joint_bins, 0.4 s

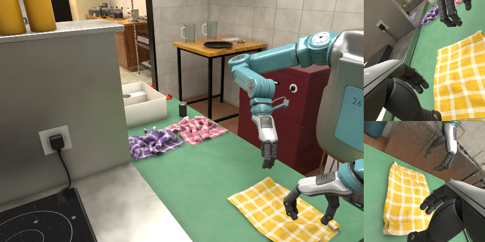R joints 63 58 -70 127 62 -57 13, 412 -143 105, 1 0 -100, 58 82 1, 48, tips 15 15 124, 21 78 126, 4 79 125. L joints 87 40 -93 103 73 -46 11, 505 82 104, 0 0 -100, -56 83 0, 48, tips 15 -15 124, 21 -78 126, 4 -78 125. Torso joints 308. Base. Camera 1006 357 601, -46 -78 -44, -85 52 -3

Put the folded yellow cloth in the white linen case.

129 128 128 124 138 129 116 129 128 128 128 128 128 128 128 128 128 128 123 130 115 145 127 106 129 128 128 128 128 128 128 128 128 128 128 128 128 128
